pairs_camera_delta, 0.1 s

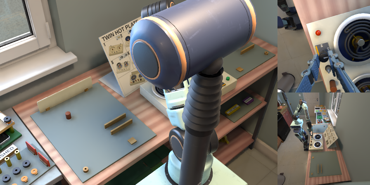R 220 -7 1438, 1 74 67, -60 -53 60, 25. Base. Camera 1085, -1 -75 -67

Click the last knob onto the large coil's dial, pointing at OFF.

position x=+0 y=+7 z=+7 rotation rx=+0.0 ry=+0.3 rz=-0.4 grip=-25 | base forward=+0 left=+0 turn_left=+0.0
